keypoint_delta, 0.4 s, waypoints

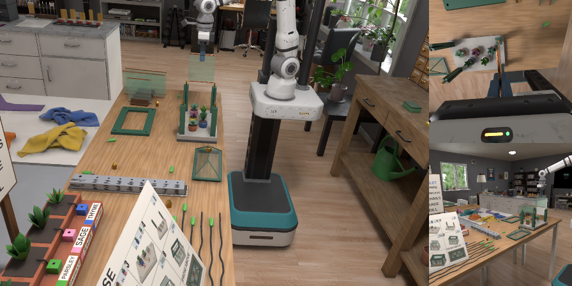R -19 441 1506, 0 100 0, -1 0 100, 3. Base. Camera 733, 4 50 86, 100 -8 0

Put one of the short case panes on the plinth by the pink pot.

R500509500500500505500500496 B500500500
